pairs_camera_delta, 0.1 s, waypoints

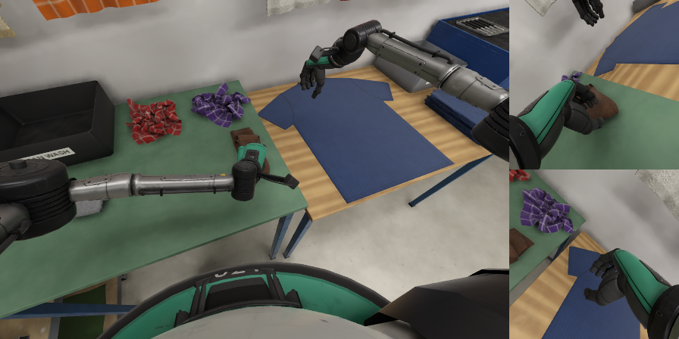R 181 -260 664, 0 56 83, -42 -75 51, 34, tips 15 22 124, 21 72 125, 4 71 125, -12 72 121, -27 74 109. L 13 -13 635, 3 31 95, -13 94 -30, 29, tips 15 -25 125, 21 -69 125, 4 -69 126, -12 -70 122, -28 -72 109. Base. Head -9 54. Camera 1424, 0 -57 -82

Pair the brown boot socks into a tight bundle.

R: position x=+0 y=-1 z=+0 rotation rx=+0.0 ry=+0.4 rz=+0.5 grip=-1 thumb thumb_x=+0 thumb_y=+0 thumb_z=+0 index index_x=+0 index_y=+1 index_z=+0 middle middle_x=+0 middle_y=+0 middle_z=+0 ring ring_x=+0 ring_y=+0 ring_z=+0 little little_x=+0 little_y=+0 little_z=+0 | L: position x=+2 y=+14 z=+17 rotation rx=-0.1 ry=-0.2 rz=-0.2 thumb thumb_x=+0 thumb_y=+0 thumb_z=+0 index index_x=+0 index_y=+0 index_z=+0 middle middle_x=+0 middle_y=-1 middle_z=-1 ring ring_x=+0 ring_y=+0 ring_z=+0 little little_x=+0 little_y=+0 little_z=+0 | base forward=+0 left=-1 turn_left=-0.1 | head pan=+0.8 tilt=-0.2
